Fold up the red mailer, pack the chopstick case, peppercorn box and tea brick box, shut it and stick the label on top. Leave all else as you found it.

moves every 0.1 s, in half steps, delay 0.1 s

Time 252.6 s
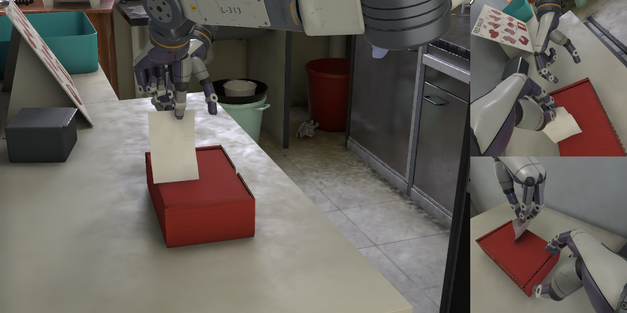C523 R480599536530583453418497443064t515507624i524586626m506586625r490540566l479539560e502522644 L476588507509600499542495409000t514459624i522446627m504445625r490460566l478461559e545531437

L500498500
L500494500
L501488497
L501484497503498503500
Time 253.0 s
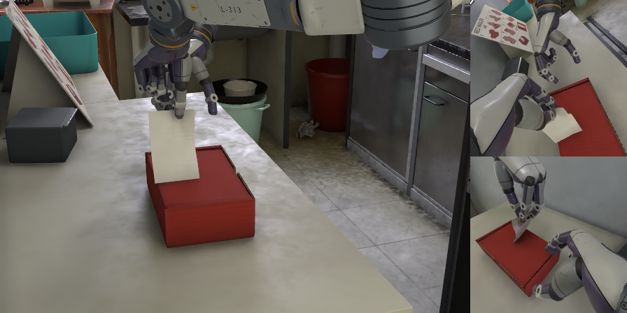C523 R480599536530583453418497443064t515507624i524586626m506586625r490540566l479539560e502522644 L476588507509600499542495409000t514459624i522446627m504445625r490460566l478461559e545531437

L503484497507494506500
L507490495510488511500
L509492497516484515500
L509494497520482518500
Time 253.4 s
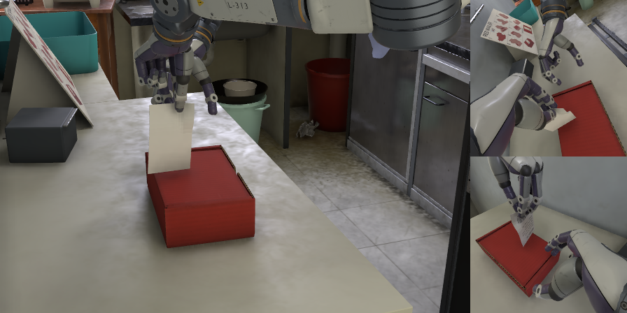C523 R480599536530583453418497443064t515507624i524586626m506586625r490540566l479539560e502522644 L476585507505600503545501411000t514459624i522446627m504445625r490460566l478461559e548531434

L509494497522480520500
L511496496523478521500
L512498498525476523500
L512498498525476523500
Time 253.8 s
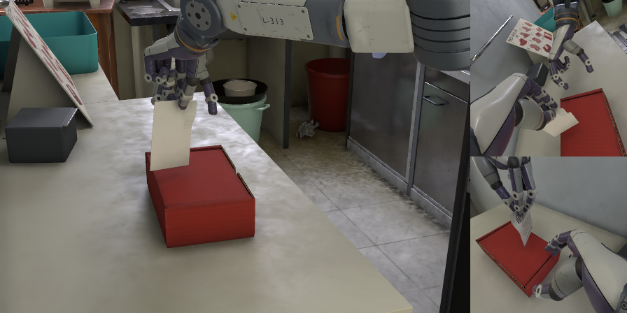C523 R480599536530583453418497443064t515507624i524586626m506586625r490540566l479539560e502522644 L478584506490598517556520419000t514459624i522446627m504445625r490460566l478461559e558535427

L512498498524476523500
L512498498522476524500
L513500501521474522500
L513504506517472522500
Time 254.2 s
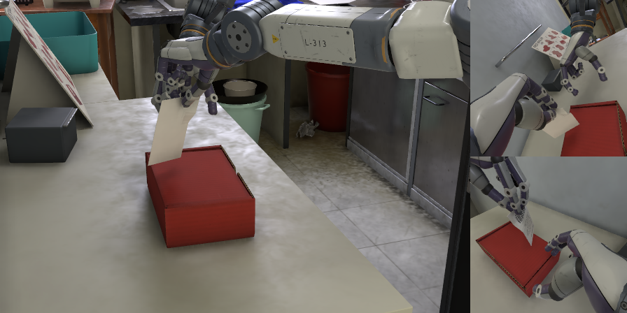C523 R480599536530583453418497443064t515507624i524586626m506586625r490540566l479539560e502522644 L479583506470591529563541434000t514459624i522446627m504445625r490460566l478461559e570540423

L512504508512468521500
L512504508508466521500
L511504507508464521500
L508506505508464523500
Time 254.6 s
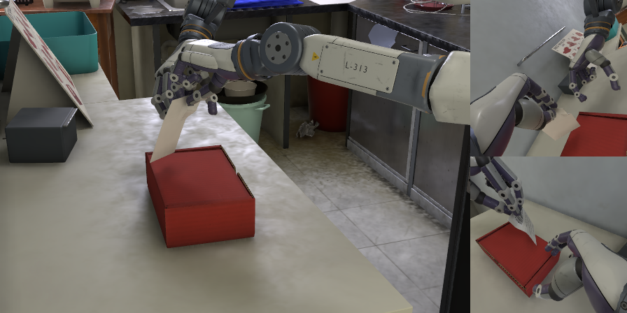C523 R480599536530583453418497443064t515507624i524586626m506586625r490540566l479539560e502522644 L481583508454583530567555451000t514459624i522446627m504445625r490460566l478461559e584560430

L508508505508464523500
L509508507508464521500
L509506507508464521500
L510506509508464521500
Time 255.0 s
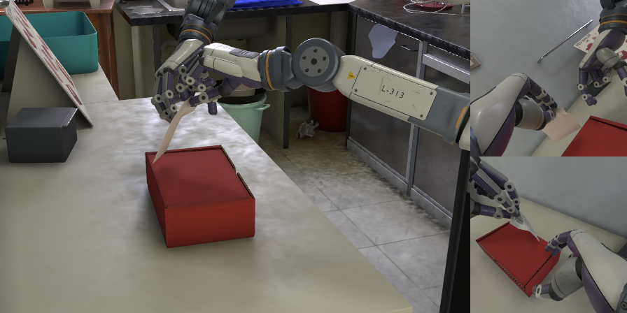C523 R480599536530583453418497443064t515507624i524586626m506586625r490540566l479539560e502522644 L482583509434573520568569473000t514459624i522446627m504445625r490460566l478461559e601580452

L510506509506464521500
L508508510508464521500
L506508511507466519500
L503506509504474516500
